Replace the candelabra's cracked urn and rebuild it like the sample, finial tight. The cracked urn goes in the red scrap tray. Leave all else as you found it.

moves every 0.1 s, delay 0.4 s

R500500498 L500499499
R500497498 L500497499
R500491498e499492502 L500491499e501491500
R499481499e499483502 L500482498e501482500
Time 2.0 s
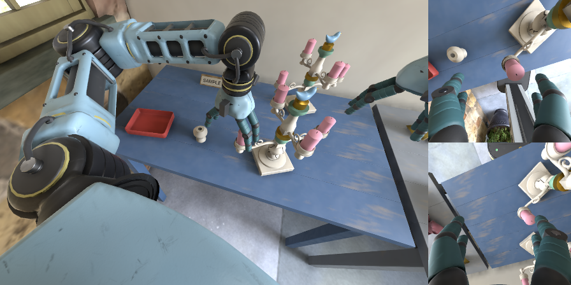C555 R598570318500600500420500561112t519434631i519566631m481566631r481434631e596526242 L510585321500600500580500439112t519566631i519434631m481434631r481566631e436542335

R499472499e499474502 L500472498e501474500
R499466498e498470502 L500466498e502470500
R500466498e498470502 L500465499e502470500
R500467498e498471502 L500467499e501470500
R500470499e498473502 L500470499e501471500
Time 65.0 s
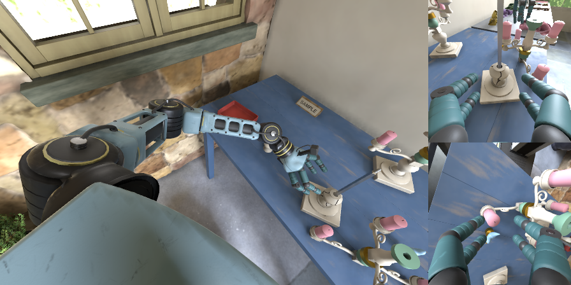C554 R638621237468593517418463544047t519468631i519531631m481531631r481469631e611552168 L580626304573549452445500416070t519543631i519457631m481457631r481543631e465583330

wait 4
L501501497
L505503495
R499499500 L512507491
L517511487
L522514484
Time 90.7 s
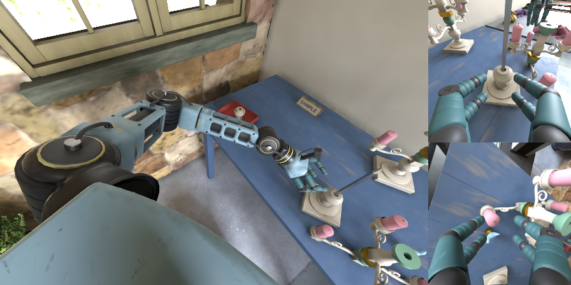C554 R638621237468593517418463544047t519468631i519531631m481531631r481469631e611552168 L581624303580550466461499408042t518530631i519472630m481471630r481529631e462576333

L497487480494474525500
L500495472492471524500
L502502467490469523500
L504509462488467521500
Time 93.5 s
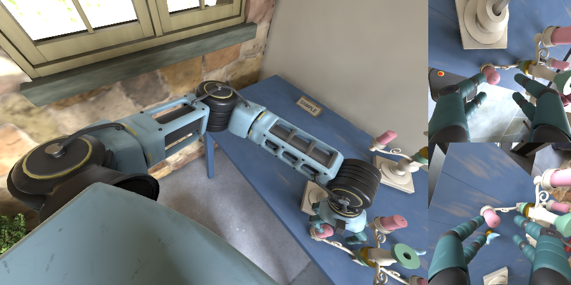C554 R638623238468593517418463544047t519468631i519531631m481531631r481469631e611552169 L580623269533593482581463455046t518532631i519469631m481469631r481531631e498565322

R499534499 L498533500
R499529499 L498530500
R498523499t500506500i500495500m500495500r500504501 L498524499t500494500i500506500m500505500r500495500
R498516499 L499516499
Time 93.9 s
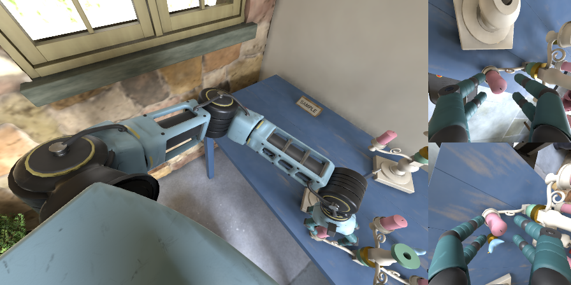C554 R638631238468593517418463544047t519468631i519531631m481531631r481469631e612553171 L580631269532593482582463455046t518532631i519469631m481469631r481531631e498569320

R499509500t500506500i500494500m500495500r500505500 L499509500t500494500i500506500m500505500r500494500
R499504500t500506500i500494500m500495500r500506500 Lt500494500i500506500m500505500r500494500
R499501500t500506500i500494500m500495500r500506500 L498501500t500494500i500506500m500505500r500494500
Rt500506500i500494500m500495500r500505500 Lt500494500i500506500m500505500r500494500
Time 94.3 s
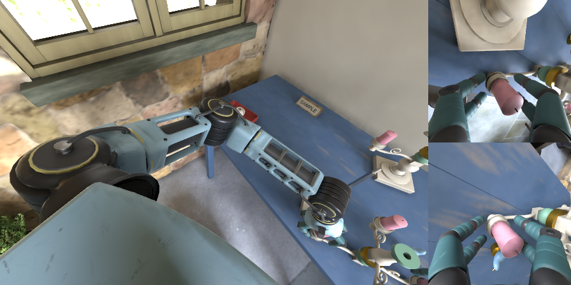C554 R638643237467593517418463544045t519470631i519530631m481530631r481470631e613555175 L580643269532593482581463455044t518530632i519470631m481470631r481530631e498574318

Rt500506500i500494500m500495500r500506500 Lt500494500i500503500m500505500r500494500
Rt500506500i500494500m500495500r500506500 Lt500499500i500501500m500505500r500494500
Rt500501500i500499500m500495500r500506500 Lt500500499i500500499m500505500r500494500
Rt500507497i500490496m500491497r500509497 Lt500492497i500510496m500508497r500492497
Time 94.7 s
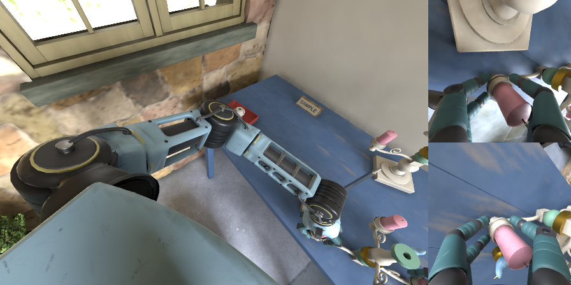C554 R638645238468593517418463544031t519477632i519524631m481525631r481475631e614556176 L580645269532593482581463455030t518523632i519477632m481475631r481524631e498575318

Rt500519491i500472487m500474488r500525488 Lt500480492i500527488m500524489r500476488
Rt500524488i500465481m500466482r500533482 Lt500475489i500536482m500533482r500467481
Rm500468483r500531483 Lt500475489i500536481m500533482r500467481
Rt499524488i500464479m500465480r500534480 Lt500478490i500534482m500532483r500470483
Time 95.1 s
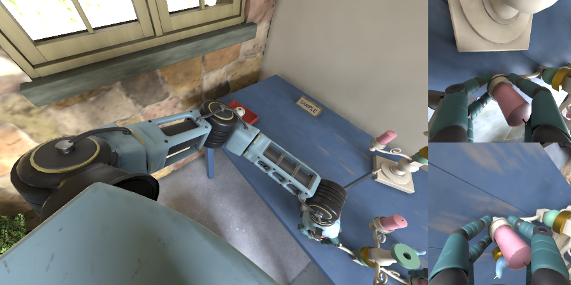C554 R638645238468593517418463544023t519481632i519521632m481520632r481481632e613555176 L580645269533593482581463455026t518521632i519478632m481480632r481518632e498575318

Rt499527486i500461476m500462477r500537476 Lm500530483
Rt499529483i500458471m500459472r500540472 Lt499476488i500537479m500534480r500467480
Ri500458472 Lt499473486i500540475m500538476r500463476
Lt499471484i500543471m500541472r500460472
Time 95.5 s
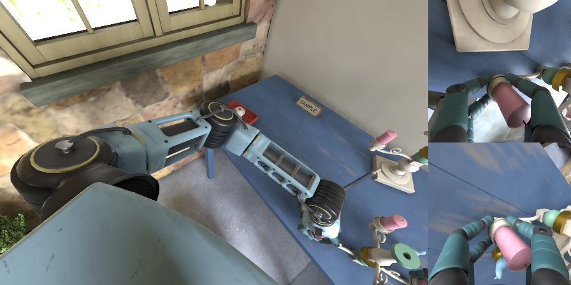C554 R638646238467593518418463544018t519484630i519518630m481518630r481484631e613556176 L579646269533593482581462455019t519517630i519481631m481483631r481515630e498575318

Rm500460473
R499497499 L498497500
R499495499 L498495500
R499492500 L498491500501499501500
R499488500 L498488501
R498482501 L497482502
R497475503 L497475504
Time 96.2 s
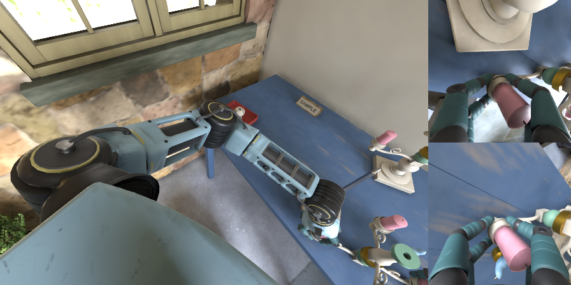C554 R638645238467593518418462543017t519485630i519517630m481517630r481484630e613556176 L579645269533592482581462455018t519516630i519482631m481483630r481514630e497575318

R496467506 L495467506
R495459509 L494460510
R493453513499500499500 L492452513
R492447516 L491446517
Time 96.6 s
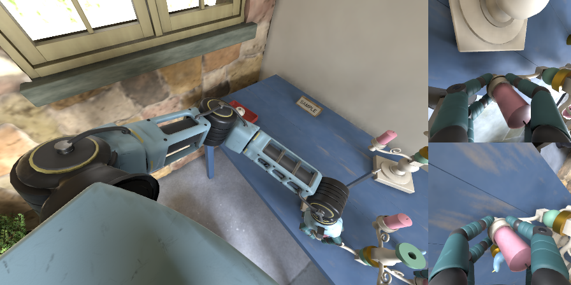C554 R637642238467593518418462543017t519485630i519517630m481517630r481484630e613555175 L579642269533593482581462456018t519516630i519482631m481483630r481514630e497574318

R491443519 L490442519
R490440520 L489441521
R490439521 L489440522
R489439522 L489440523
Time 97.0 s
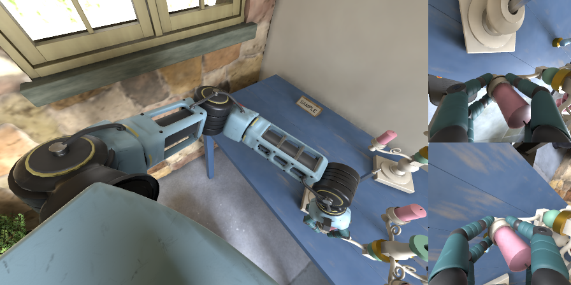C554 R636629241467593518418462544017t519485630i519517630m481517630r481484630e612553172 L578629272533593482581462456018t519516630i519482631m481483630r481514630e496569322

R489439524e505486515 L489440524
R489440525e506484519 L488440525
R488441527e507482523 L488441527
R488442528 L488443528
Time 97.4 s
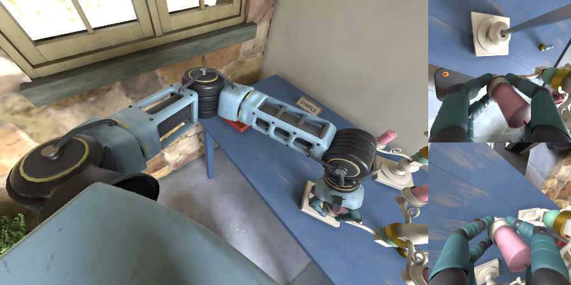C554 R633610248467593518418462544017t519485630i519517630m481517630r481484630e612550172 L575610279533593482581462456018t519516630i519482631m481483630r481514630e491560328

R488445531 L488446531
R488449534 L488450534
R488457536 L487458536t499472485i501542471m501540471r501461472
R488465537 L488466537
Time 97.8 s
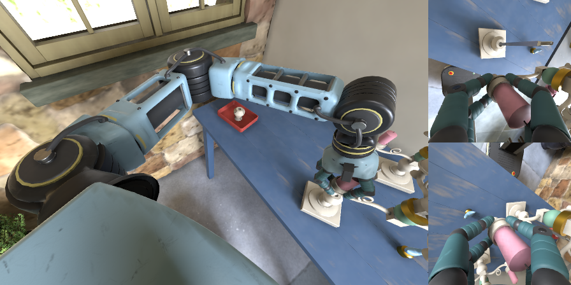C554 R630591256467592518418462544017t519485630i519517630m481517630r481484630e614546177 L572590287533593482581462456018t519516630i519482631m481483630r481514630e486551331

R490476534 L489476534
R491484529 L491483529
R493491522 L493491522
R495496515e499493517 L495496514
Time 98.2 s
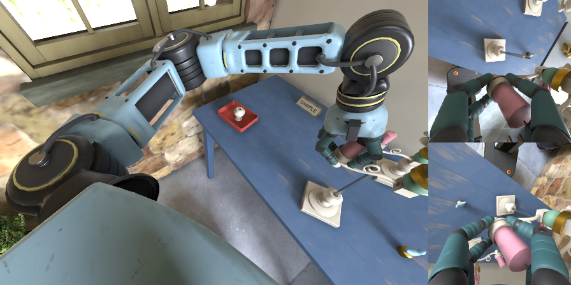C554 R627576267466593518418462544017t519485630i519517630m481517630r481484630e616540186 L569575298533593482581462456018t519516630i519482631m481484630r481514630e481545333

R497498508 L497499508
hold
hold
hold
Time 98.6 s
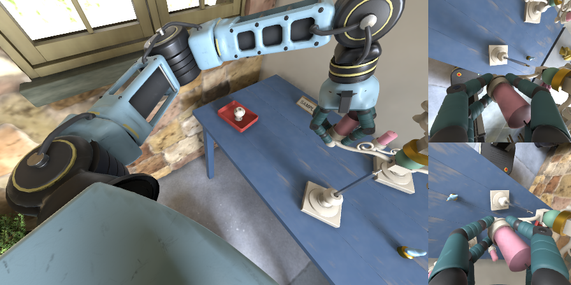C555 R625571276466592518418462544017t519484630i519517630m481517630r481484630e616537196 L567570308533593482581462456018t519516630i519482631m481483630r481514630e477543334

Rt499528484r500540471
hold
L497498500i501542471m501541470r501461473
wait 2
R498499499499500498500 L497500499
R498500499499500497500 L496502499501499501500
R498503499 L496505499
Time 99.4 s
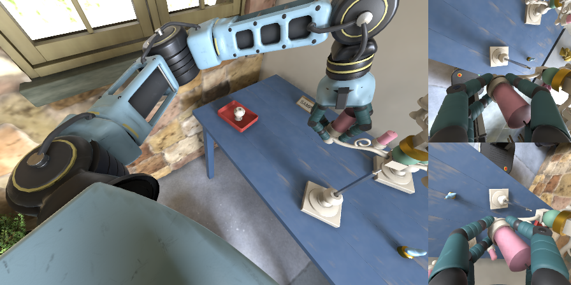C555 R624571278466592518418462544017t519484630i519517630m481517630r481484630e616536198 L566570309533593482581462456018t519516630i519482631m481483630r481514630e477543335

R499506499 L497507499i501542471m501541470r501461473
R499509499 L497509499i501542471m501541470r501461473
R500511499 L498511499501499502500t499472486i501542471m501541470r501461473
R499511499 L497512499i501542471m501541470r501461473
R499511499499500498500 L497511500i501542471m501541470r501461473
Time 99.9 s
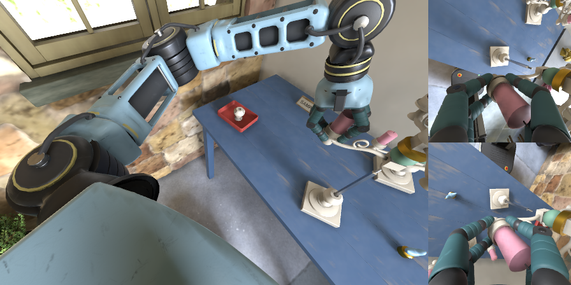C554 R624571278467593518418463543017t519484630i519517630m481517630r481484630e616536197 L566571309533593482581462456018t519516630i519482631m481483630r481514630e476544335

R499509499 L497510500i501542471m501541470r501461473
R499508499 L497508500i501542471m501541470r501461473
R499505499 L497506500i501542471m501541470r501461473
R499503499 L498503500i501542471m501541470r501461473
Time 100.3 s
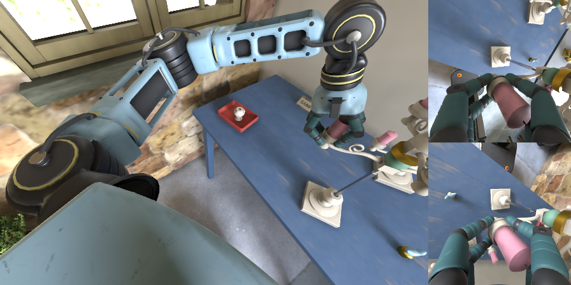C555 R624575278467593518418463543017t519484630i519517630m481517630r481484630e616537197 L566575309533593482582462457018t519516630i519482631m481483630r481514630e476545335

L498501500i501542471m501541470r502461473
Li502542471m501541470r502461473
L497499500i502542471m501541470r502461473
Li502542471m502541470r502461473
